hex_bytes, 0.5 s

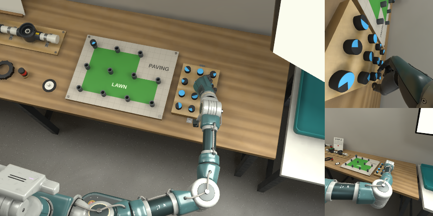R 110 1434 607, 49 73 48, -70 0 71, 21, tips 15 21 124, 16 72 125, 6 43 74, -10 40 66, -22 39 60. Base. Camera 1489, -6 94 33, 100 6 0

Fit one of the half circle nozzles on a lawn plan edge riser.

854801862800800800DE67FF8547FC7F87BA800800800800800800800800800800800800800
